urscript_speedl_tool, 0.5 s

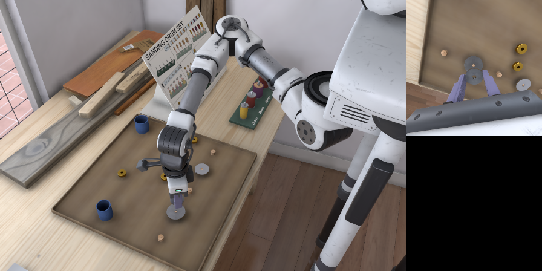R -65 864 629, 0 100 0, -19 0 98, 38. Base. Camera 952, 1 70 71, 100 -1 0

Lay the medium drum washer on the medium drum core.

speedl(in_tool([-0.171, 0.213, -0.051, 0.00, 0.00, 0.00]), a=5)
rq_move(252)
set_base([0.000, 0.000, 0.000])
